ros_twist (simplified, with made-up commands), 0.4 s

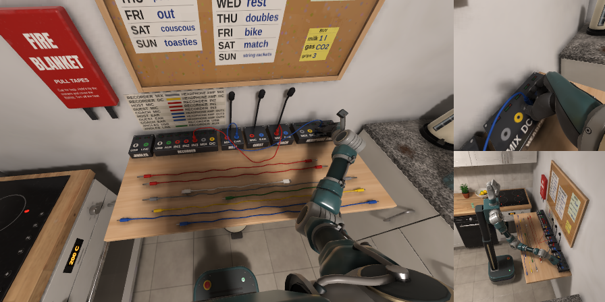R 649 -526 987, 72 30 -62, 37 -93 -1, 6, tips 16 31 124, 15 62 125, 7 43 68, -10 40 60, -22 41 54. Base. Head -7 52. Camera 129 -14 1541, 62 -7 -78, -12 -99 0

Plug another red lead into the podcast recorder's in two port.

twist: {linear: {x: -0.046, y: -0.016, z: 0.027}, angular: {x: 0.00, y: -0.02, z: 0.00}}
gripper: {position: 0.007}
thumb: {thumb_x: 0.000, thumb_y: 0.000, thumb_z: 0.000}
index: {index_x: 0.000, index_y: 0.000, index_z: 0.000}
middle: {middle_x: 0.000, middle_y: -0.003, middle_z: 0.002}
ring: {ring_x: 0.000, ring_y: 0.000, ring_z: 0.004}
little: {little_x: 0.001, little_y: -0.002, little_z: 0.005}
cmd_vel: {linear: {x: 0.000, y: 0.000}, angular: {z: 0.000}}
head: {pan: 0.00, tilt: 0.00}
